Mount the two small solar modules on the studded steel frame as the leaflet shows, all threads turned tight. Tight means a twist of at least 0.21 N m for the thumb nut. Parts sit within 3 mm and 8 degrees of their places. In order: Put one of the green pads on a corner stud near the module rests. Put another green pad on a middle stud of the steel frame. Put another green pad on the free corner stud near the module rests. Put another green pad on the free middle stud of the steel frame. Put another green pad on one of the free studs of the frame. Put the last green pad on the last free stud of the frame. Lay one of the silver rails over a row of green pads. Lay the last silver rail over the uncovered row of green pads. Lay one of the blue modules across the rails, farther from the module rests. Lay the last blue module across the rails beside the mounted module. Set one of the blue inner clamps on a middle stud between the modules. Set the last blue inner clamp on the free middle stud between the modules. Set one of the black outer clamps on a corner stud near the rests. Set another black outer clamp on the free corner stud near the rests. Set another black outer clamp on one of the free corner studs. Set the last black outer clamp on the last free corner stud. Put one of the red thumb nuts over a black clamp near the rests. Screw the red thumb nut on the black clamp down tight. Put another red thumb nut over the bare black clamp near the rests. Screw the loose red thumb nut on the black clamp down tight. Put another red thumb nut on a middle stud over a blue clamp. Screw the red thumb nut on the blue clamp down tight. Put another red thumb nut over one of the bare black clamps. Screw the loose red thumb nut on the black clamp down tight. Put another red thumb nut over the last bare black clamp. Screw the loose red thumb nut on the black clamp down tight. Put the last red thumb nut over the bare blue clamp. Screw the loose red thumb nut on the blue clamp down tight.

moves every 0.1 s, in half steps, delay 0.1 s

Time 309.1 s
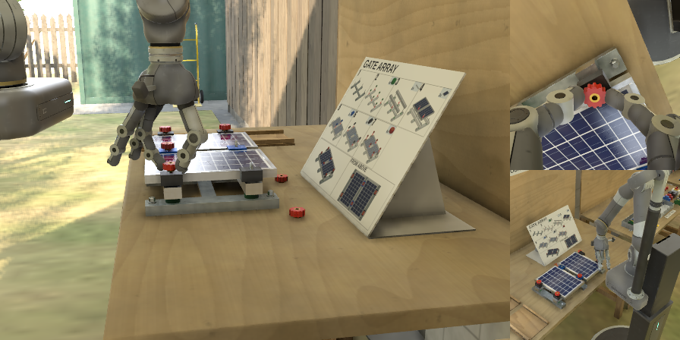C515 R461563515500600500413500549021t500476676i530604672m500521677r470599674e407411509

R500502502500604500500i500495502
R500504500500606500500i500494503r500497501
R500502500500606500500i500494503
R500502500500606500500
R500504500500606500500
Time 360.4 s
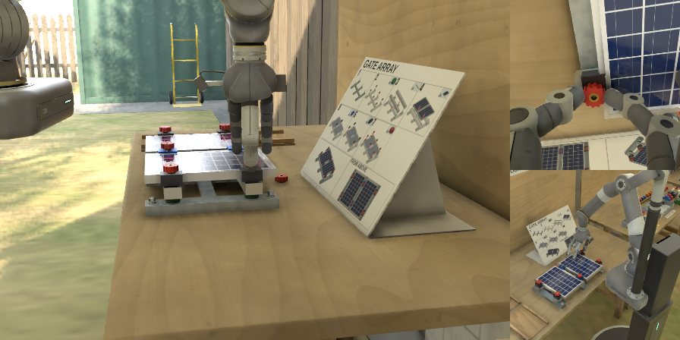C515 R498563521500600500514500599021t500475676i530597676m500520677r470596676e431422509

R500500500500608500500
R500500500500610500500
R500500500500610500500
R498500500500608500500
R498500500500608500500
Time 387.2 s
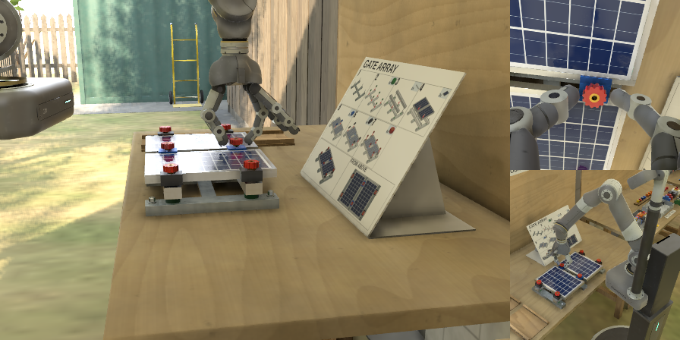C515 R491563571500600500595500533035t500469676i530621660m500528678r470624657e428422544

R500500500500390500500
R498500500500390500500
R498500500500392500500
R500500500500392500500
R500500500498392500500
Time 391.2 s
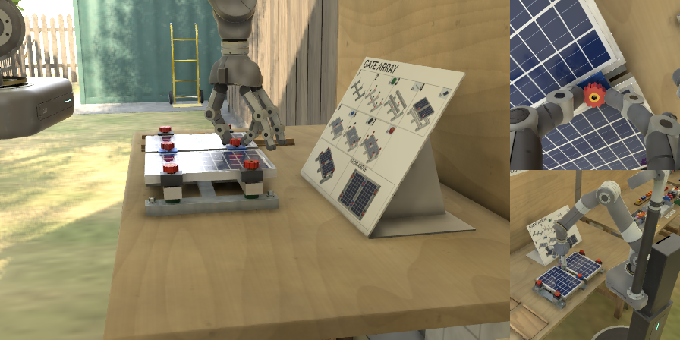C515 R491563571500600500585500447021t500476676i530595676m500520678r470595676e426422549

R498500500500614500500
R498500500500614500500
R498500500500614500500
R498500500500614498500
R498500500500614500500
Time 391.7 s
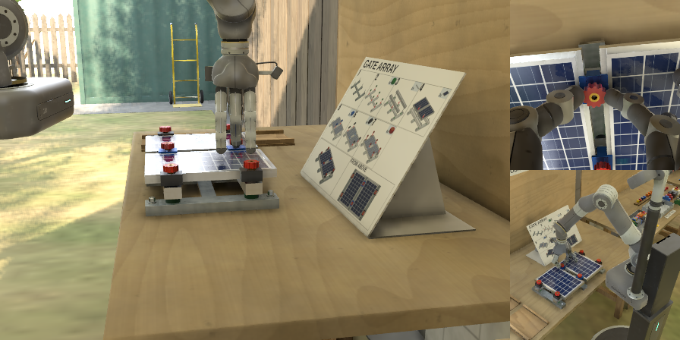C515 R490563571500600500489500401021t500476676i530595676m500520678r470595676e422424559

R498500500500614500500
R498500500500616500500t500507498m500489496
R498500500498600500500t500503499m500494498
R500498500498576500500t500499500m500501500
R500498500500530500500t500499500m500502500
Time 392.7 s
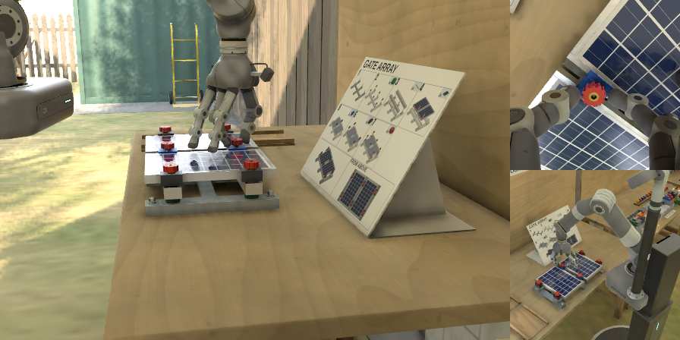C515 R490563571500600500439500420033t500469676i530600674m500526678r470601674e418426567

R502498500500384500500i500515490r500514490
R500500500500386500500i500511492r500510492
R500500500500386500500i500508493r500512490
R500500500500386502500i500506495
R502500500500386502500i500505496r500505496
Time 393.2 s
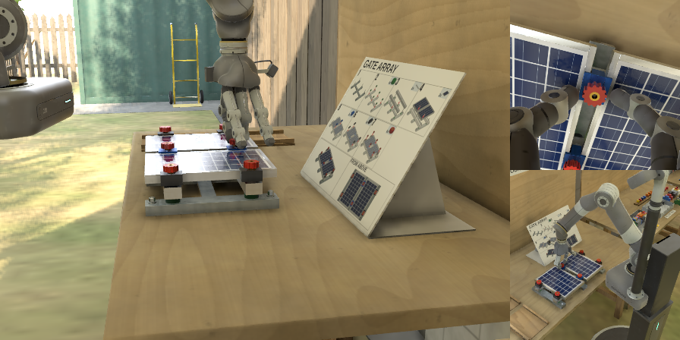C515 R490563571501600499545499411036t500469676i530620661m500528678r470621660e423423556

R502500500500386500500r500502498
R500500500500386500500
R498498500500388502500
R500498500500392502500
R502500500502392500500
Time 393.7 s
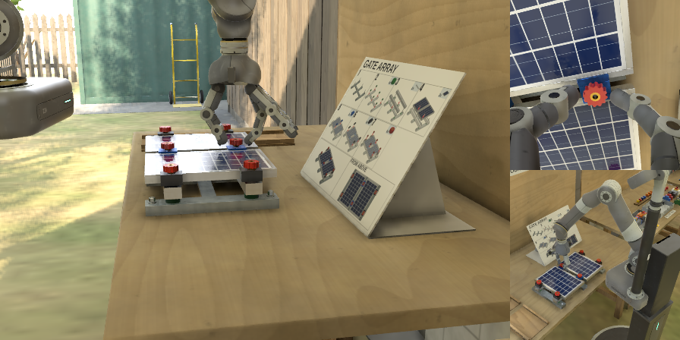C515 R490563571500600499600500500036t500469676i530624657m500528678r470624657e427422547

R500500500502392500500
R498500500500392500500
R498500500498390500500
R500500500500390500500
R500500500500392502500
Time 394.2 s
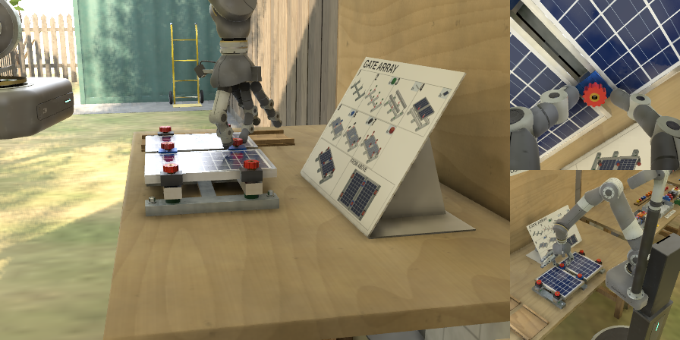C515 R490563571501600500549500587036t500469676i530625657m500528678r470625657e431422538

R500500500500392502500
R498500500500390500500
R498500500500392500500
R500500498500392500500
R500500498500392500500
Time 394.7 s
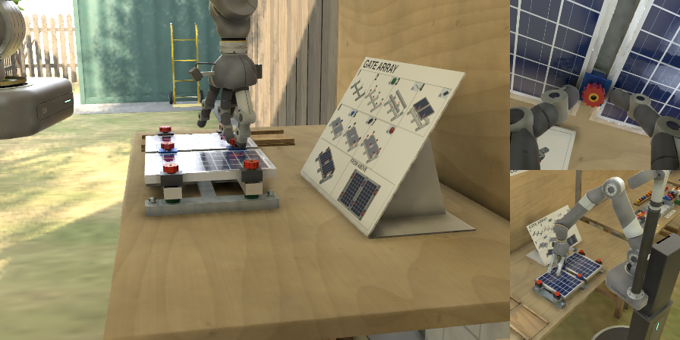C515 R490563571500600500448500585036t500469676i530625657m500528678r470625657e435423530

R500502500500392500500t500504500m500496500
R498502500500392500500t500506500m500494500
R500500498500392500500t500506500e511508477
R500500498500408500500t500506500m500494500
R500500502500432500500t500502499m500498499
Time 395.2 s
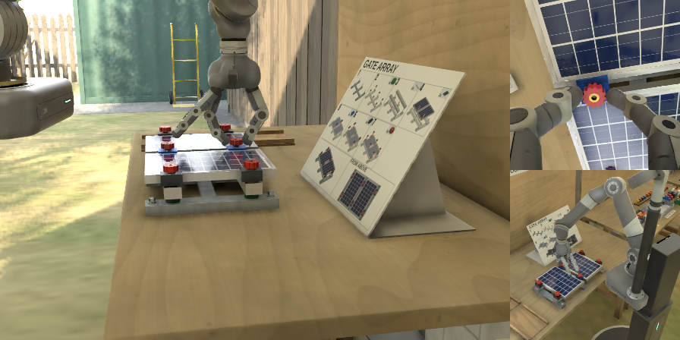C515 R490563571500600500400500499026t500474676i530625657m500523678r470625657e438425522

R498500502500460500500t500504498i500498502m500495498r500497502
Rt500507497i500494505m500491496r500493506
Rt500508497i500493506m500490496r500493506
Ri500492506m500490497r500492506
R500498500500502500500i500492506r500492506
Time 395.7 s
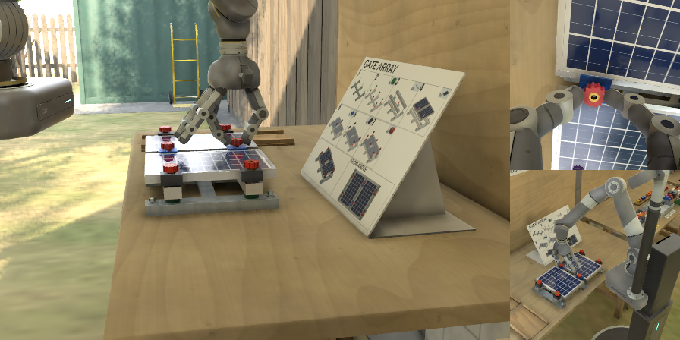C515 R490563571500600500404500474021t500475676i530619662m500520677r470618663e439426520

R500498500500520500500t500508498i500492506r500492506
R500500500500546500500i500492505r500492505
R500500500500574500500i500492505r500492505
R500500500500598500500i500492505r500492505
R500500500500608500500i500492505r500492505
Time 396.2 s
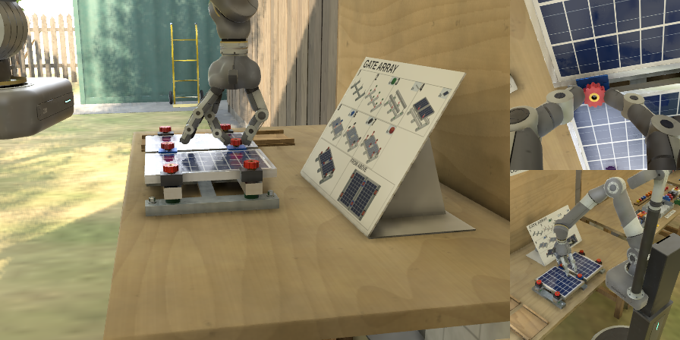C515 R490563571500600500402500517021t500476676i530606671m500520677r470606671e438425522

R500500500500608500500
R500500500500610500500
R500500500500610500500
R500500500500608500500
R500500500500608500500
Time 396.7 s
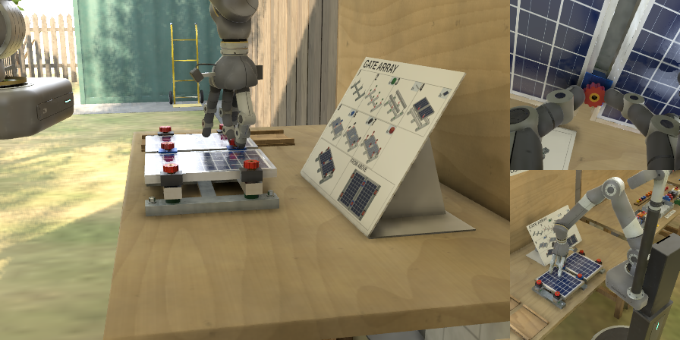C515 R490563571500600500467500594021t500476676i530600675m500520677r470599675e435423531

R500500500500610500500
R500500500500610500500
R500500500500608500500
R500500500500608500500
R500500500500610500500
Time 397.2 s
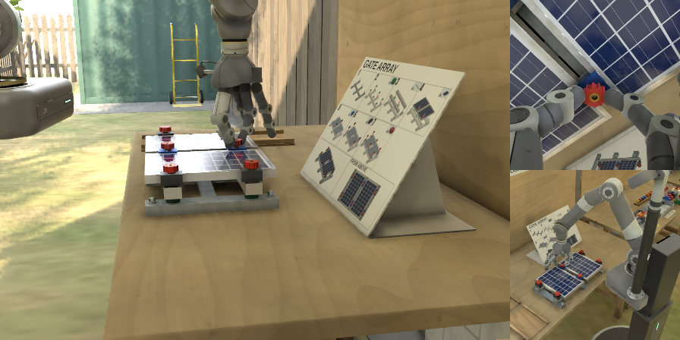C515 R490563571500600500566500575021t500476676i530599675m500521678r470599675e431422538

R500500500500610500500
R500500498500608500500
R500500498500608500500
R500500500500610500500
R500500498500612500500
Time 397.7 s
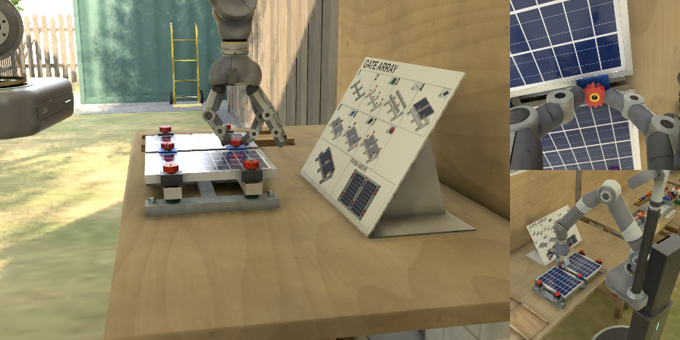C515 R491563571500600500598500479021t500476676i530599675m500521678r470599675e428422546

R498500498500614500500
R498500500498616500500
R498500500498614500500
R498500500500614500500
R498500498500614500500e481508540
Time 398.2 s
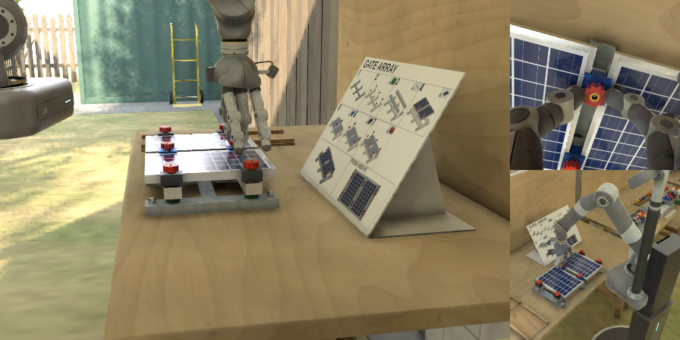C515 R490563571500600500525500403021t500476676i530599675m500521678r470599675e424423555

R498500500500614500500
R498500500500614500500
R498500500500616500500
R498500500498610500500t500505498m500492497
R498498500498590500500t500502499m500497499
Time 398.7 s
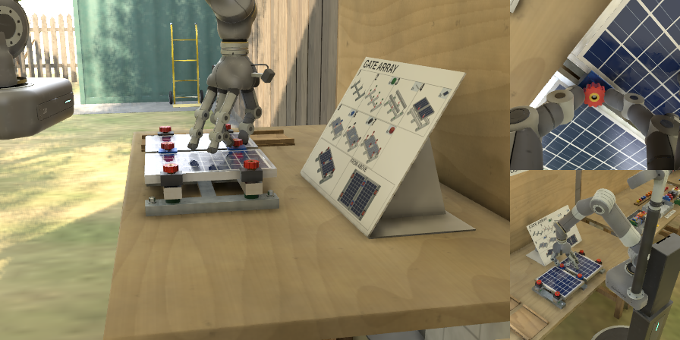C515 R490563571500600500424500435021t500476676i530599675m500520678r470599675e419426566

R498498500500560500500t500499500m500501500
R500498500500508500500t500498500m500502500
R500498498500458500500t500497500m500504500
R500498498500420500500t500496500m500505500
R500498498500396500500t500496500i500512492m500505500r500513492
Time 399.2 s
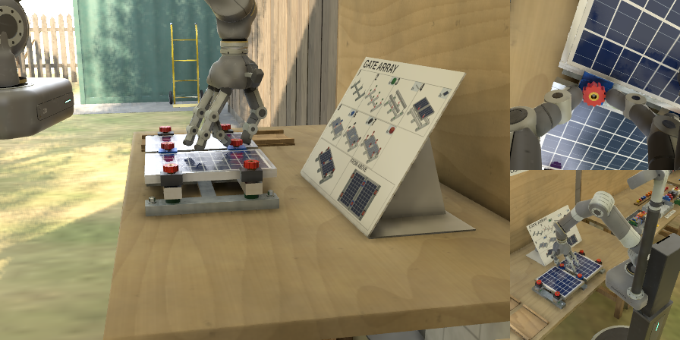C515 R490563571500600500416500445027t500473676i530599675m500523678r470599675e417428570

R502500500500386500500i500518488m500504500r500519488
R502500500500384500500i500519487r500518487
R500500500500384500500i500514490r500511491
R500498500502386500500i500508493r500505496
R500498500502386500500r500510491
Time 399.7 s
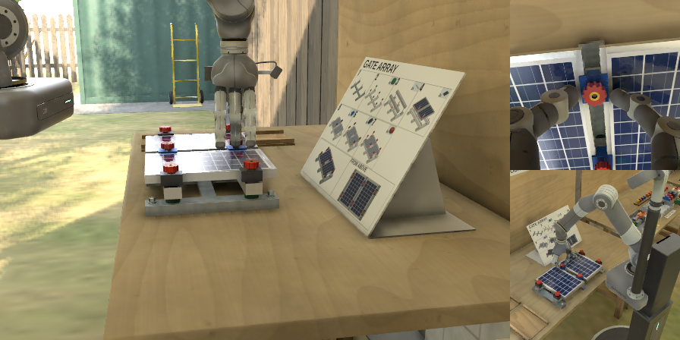C515 R490563571500600499511499401035t500469676i530622660m500528678r470616665e422424559

R500500500500386500500i500503497r500509492
R500500500500386500500r500505496
R500500500500386502500i500505496r500505496
R502500500500388500500i500505496r500503497
R502500500500390500500r500501499
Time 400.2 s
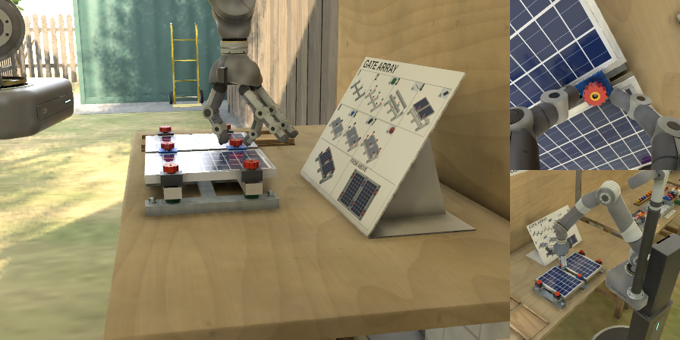C515 R490563571500600500594500466035t500469676i530623659m500528678r470624658e426422549

R500498500500392500500i500501499r500502498
R500498500500392500500i500501499
R498500500500392502500i500502498
R498500500500392502500
R500500500500390500500
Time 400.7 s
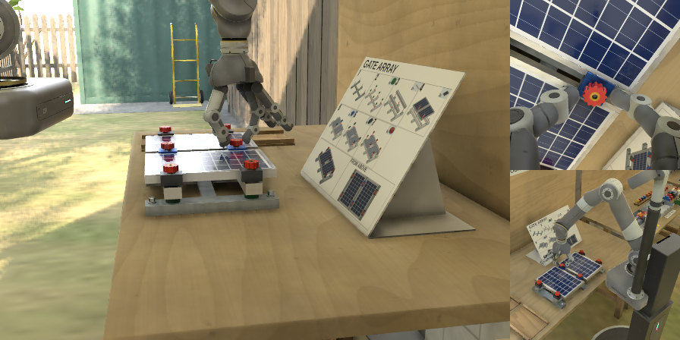C515 R490563571500600500576500565035t500469676i530623659m500528678r470623658e430422541

R500500500500390500500
R498500500500392500500
R500500500500392500500
R498502500500392500500
R498502500500392500500
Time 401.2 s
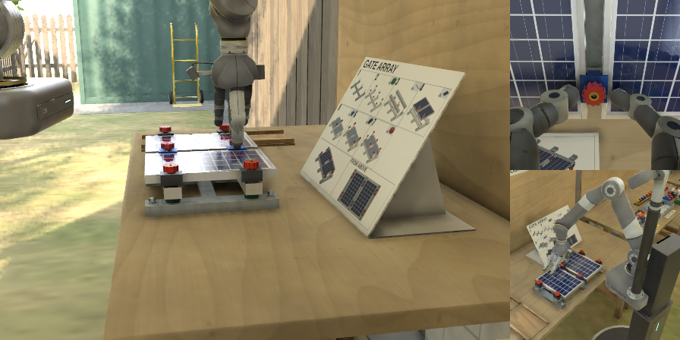C515 R490563571500600500479500598035t500469676i530623659m500528678r470623658e433423533

R500500498500392500500
R500498498500390500500
R500500500500390500500t500506499i500502498m500494500r500502498
R500502500500392500500m500490500e513508477
R500500498498398500500t500506500m500496500
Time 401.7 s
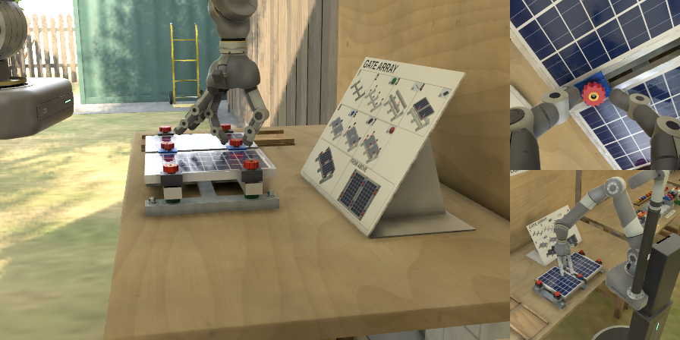C515 R490563571500600500404500530030t500471676i530623659m500525678r470623659e437425524

R500500500498416500500t500505500m500495500r500502498
R500500500500442500500t500501500i500502498m500498499
R498500500500472502500t500503499i500501499m500493498r500500499
R498500500t500506498i500497503m500489496r500496503
Rt500507497i500493506m500489496r500493505
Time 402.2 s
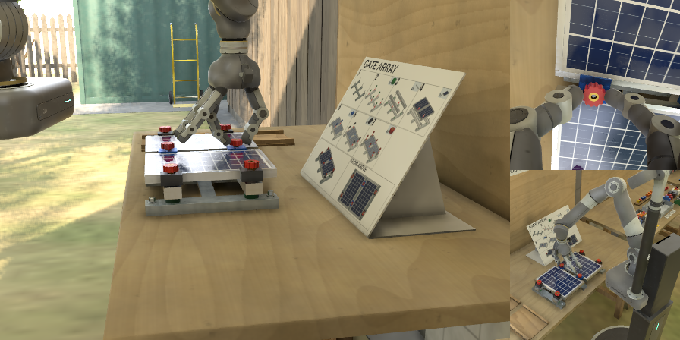C515 R490563571500600499404500473023t500474676i530621660m500521678r470620661e439426520

Rt500508497i500491507m500489496r500494505
R500500500502508500500i500491506r500496503
R500500500500530500500i500494504r500498501
R500500500500558500500i500494504
R500500502500584498500i500492505
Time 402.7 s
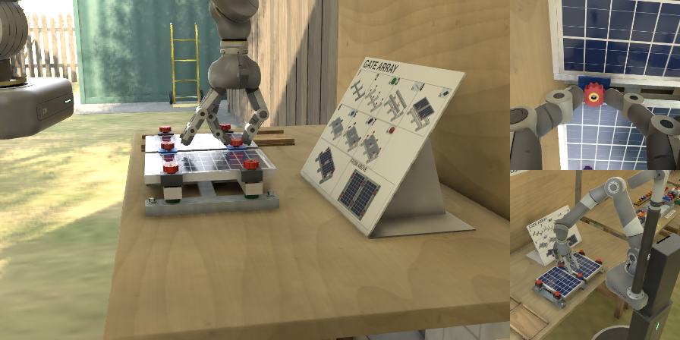C515 R490563571500600500401500490022t500475675i530610669m500520677r470607671e439426521

R500500502500602498500
R500500500500610500500r500504498
R500500500500610500500i500497501m500489497
R500500500500610500500
R500500500500610500500i500497501
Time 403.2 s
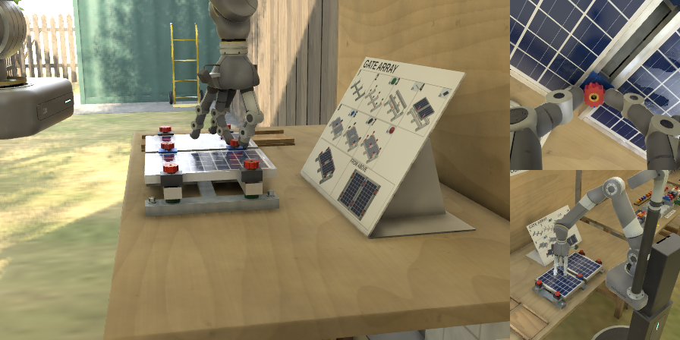C515 R490563571500600500437500578022t500475675i530601674m500520677r470607671e436424528

R502500500500608500500i500495502r500499500
R502500500500610500500
R500500498500610500500i500496502r500497501
R500500498500610500500r500495503
R500500498500610500500r500494503
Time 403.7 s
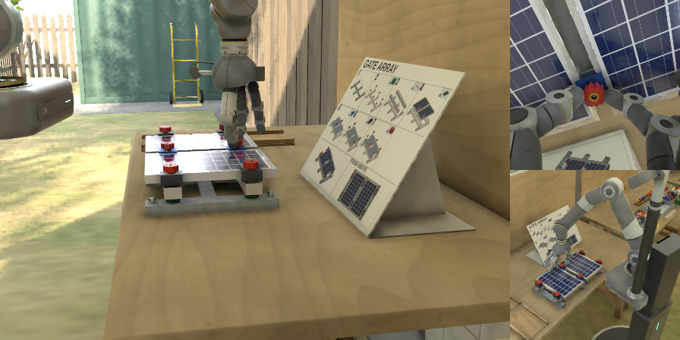C515 R490563571500600500538500593022t500475675i530596676m500520678r470605672e432422536

R500500498500610500500r500494503
R500500498500608500500
R500500498500608500500r500496502
R498500498500610500500
R498500498500610500500
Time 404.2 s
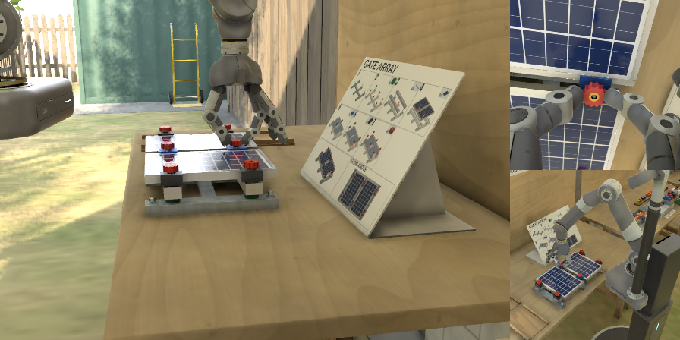C515 R491563571500600500599500512022t500475675i530595676m500520678r470597675e429422544

R498500498500608500500
R498500498500610500500
R498500498500610500500
R498500498500608500500
R498500500500608500500
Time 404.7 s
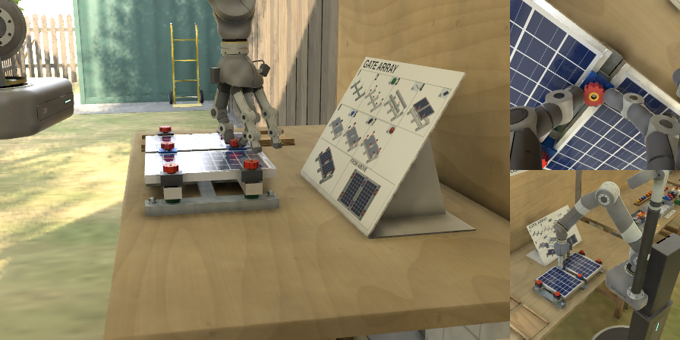C515 R491563571500600500559500419022t500475675i530595676m500520678r470596676e425422552

R498500500500610500500e481508540
R498500500500610500500
R498500500500608500500
R498500500500608500500
R498500500500602500500t500505499m500493498r500499500
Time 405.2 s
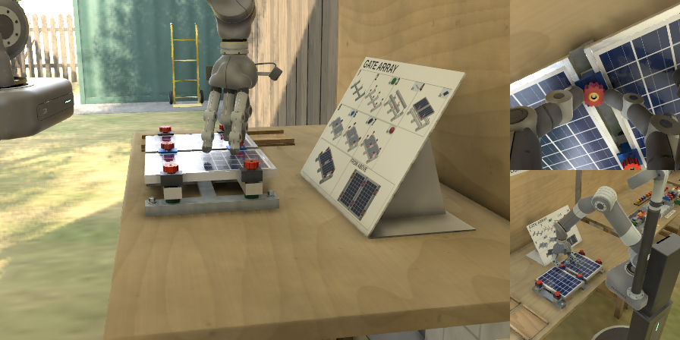C515 R490563571500600500458500409022t500475675i530595676m500520678r470596676e421425562

R498498502500584500500t500501500m500498500r500499500
R498498502500552500500t500499500m500501500r500501500
R500498500500498500500t500498500m500502500r500501500
R500498500500448500500t500497499m500503499
R502500498500412500500t500495500i500504498m500507500r500503498
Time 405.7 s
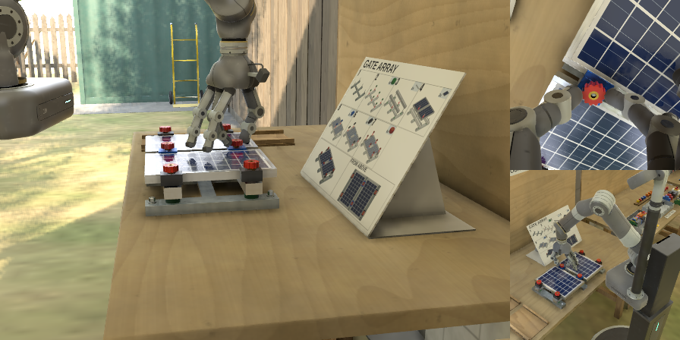C515 R490563571500600500425500434026t500473676i530595676m500522678r470596676e418427568

R502500498500392500500t500497500i500516491m500506500r500515491
R500500498500386500500i500517491r500520487
R500498500500386500500i500516490r500518488
R500498500500386500500i500515489r500513491
R502500500500386500500i500512491r500508494
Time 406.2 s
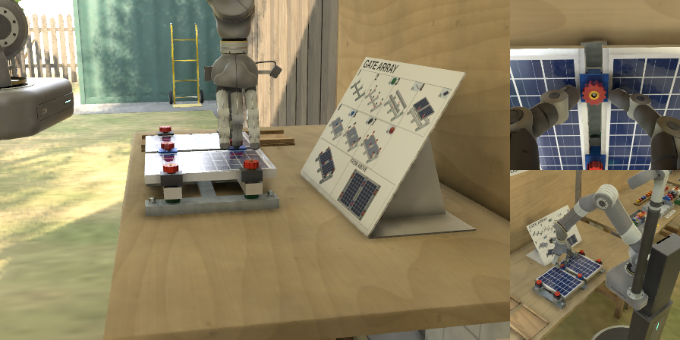C515 R490563571500600500520500402035t500470676i530614666m500528678r470616663e422424558

R502500500500386500500i500508493r500506495
R500500500500386500500
R500500500500386500500i500503497
R500500500500386502500i500503497
R500498500500388502500i500503497
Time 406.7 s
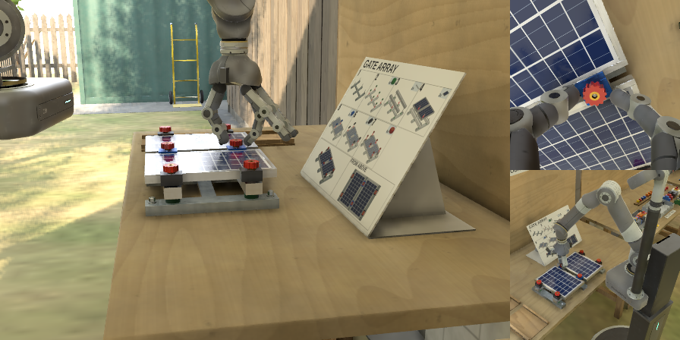C515 R490563571501600500597499474035t500470676i530621661m500528678r470624657e426422549

R500500500500392500500i500503497
R500500500500392500500i500503497
R500500500500392502500t500504500i500505495m500496500
R500500500500392502500m500495500
R500500500500394500500t500504500m500495500
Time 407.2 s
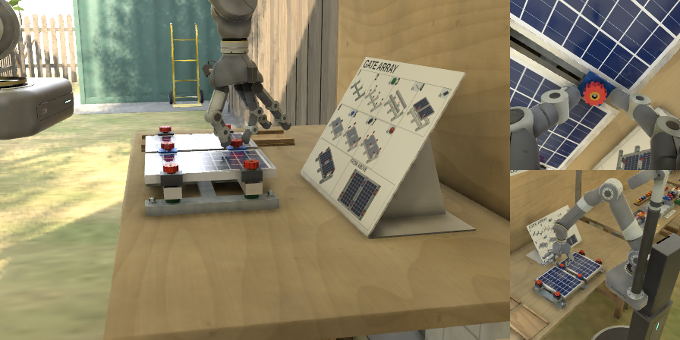C515 R491563571500600499569500572032t500471676i530619662m500526678r470624657e430422540

R498500500500412500500t500504500i500506495m500495500
R498502500500434500500t500504500m500495500
R500502500500464500500t500501500m500499500
R500500500500488500500t500502499i500502498m500496498r500499501
Rt500504499i500497502m500491497r500494505
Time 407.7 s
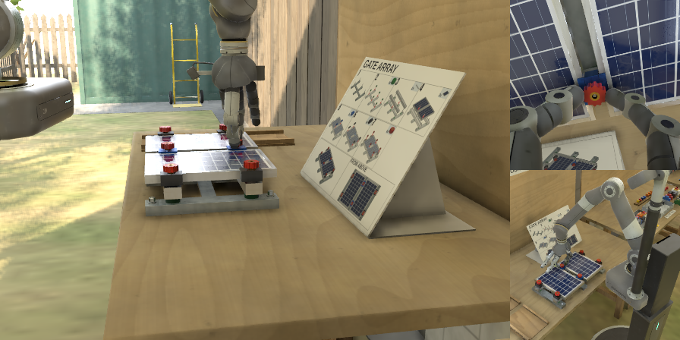C515 R490563571501600500513500599024t500475676i530624658m500522678r470624657e432423535

Rt500507498i500492507m500488496r500493506
R500500500500504500500t500509497m500486495r500492506
R500500500500524500500t500516494i500492506m500476490r500492506
R500502500502550500500t500524489i500493505m500464481r500492506
R500502500502576500500t500524489i500494505m500464481r500492505
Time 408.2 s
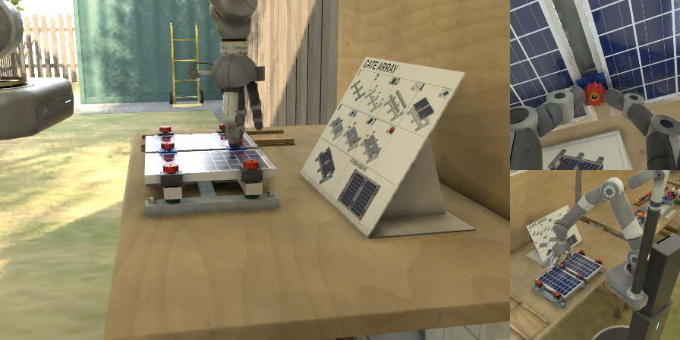C515 R490563571500600500526500597020t500476675i530614666m500520677r470614665e432423536

R500500498500594500500t500525489i500492505m500463481r500492505
R500500500500602500500i500492505r500492505
R500500500500604500500i500493504r500492505
R500500498500604500500i500494503r500492504
R500500498500604500500
